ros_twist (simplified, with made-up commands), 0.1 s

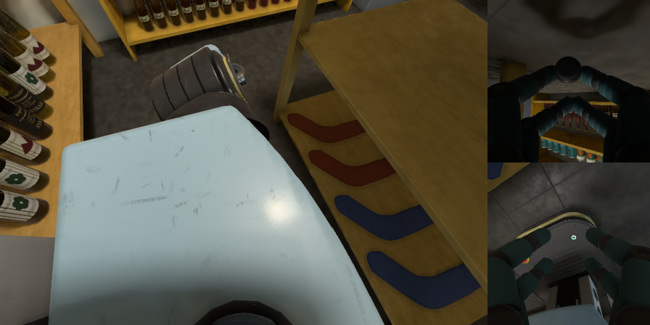R 272 -161 561, -1 0 -100, -43 -90 1, 34, tips 19 -25 131, 19 25 131, -19 25 131, -19 -26 131. L 257 563 73, 44 65 -62, -83 56 0, 18, tips 19 16 129, 19 -18 130, -19 0 127, -19 9 128. Base. Head 72 66. Camera 69 57 848, 12 39 -91, 95 -31 0

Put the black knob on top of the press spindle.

right_twist: {linear: {x: 0.000, y: 0.000, z: 0.000}, angular: {x: 0.00, y: 0.00, z: 0.00}}
right_gripper: {position: 0.034}
right_thumb: {thumb_x: 0.000, thumb_y: 0.000, thumb_z: 0.000}
right_index: {index_x: 0.000, index_y: 0.000, index_z: 0.000}
right_middle: {middle_x: 0.000, middle_y: 0.000, middle_z: 0.000}
right_ring: {ring_x: 0.000, ring_y: 0.000, ring_z: 0.000}
left_twist: {linear: {x: -0.008, y: -0.012, z: 0.051}, angular: {x: 0.00, y: 0.00, z: -0.03}}
left_gripper: {position: 0.003}
left_thumb: {thumb_x: 0.000, thumb_y: 0.000, thumb_z: 0.000}
left_index: {index_x: 0.000, index_y: 0.000, index_z: 0.000}
left_middle: {middle_x: 0.000, middle_y: 0.000, middle_z: 0.000}
left_ring: {ring_x: 0.000, ring_y: 0.000, ring_z: 0.000}
cmd_vel: {linear: {x: 0.000, y: 0.000}, angular: {z: 0.00}}
head: {pan: 0.00, tilt: 0.00}
